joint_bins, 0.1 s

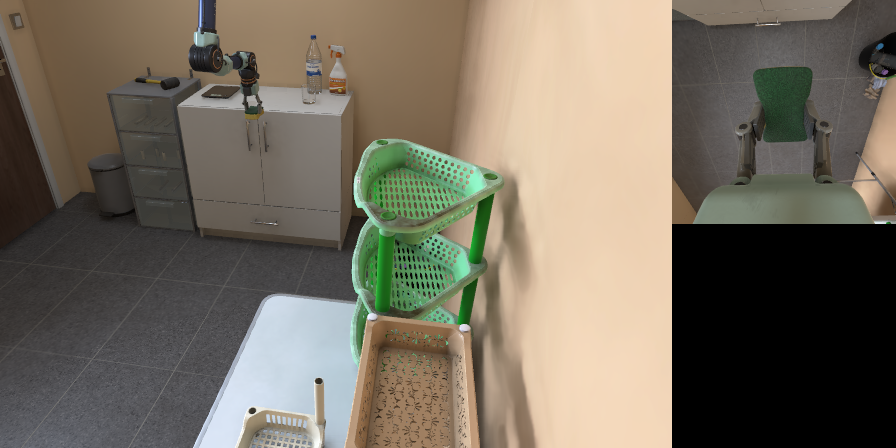R joints 8 -26 110 1 -73 -8, 221 -24 112, 20 0 -98, 0 -100 0, 47. Torso joints 553. Base. Camera -1823 -756 804, 84 14 -52, 17 -99 0

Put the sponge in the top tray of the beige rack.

128 128 128 128 128 128 120 128 104 125 128
